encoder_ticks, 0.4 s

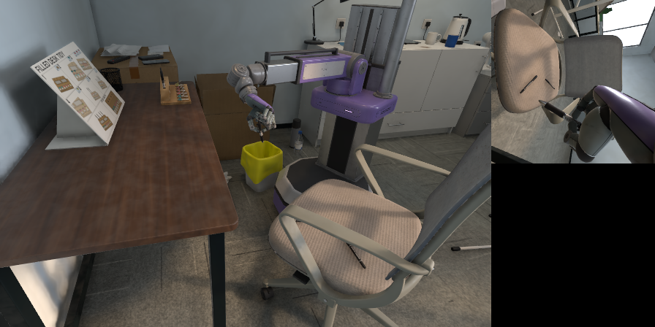R joints 9 93 136 -125 91 36, 702 69 793, 56 37 -74, -54 84 2, 0, tips 17 37 105, 19 56 103, 7 32 70, -8 28 65, -17 31 57. Torso joints 423. Base. Camera 1380 673 1229, -61 -60 -52, -71 70 3
2149,3101,136,624,3088,2461,0,17,37,105,19,56,103,7,32,70,-8,28,65,-17,31,57,423,0,0,2048

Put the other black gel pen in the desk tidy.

2264,3108,139,684,3054,2402,0,19,47,98,20,49,99,7,32,71,-8,28,64,-16,31,59,423,0,0,2048
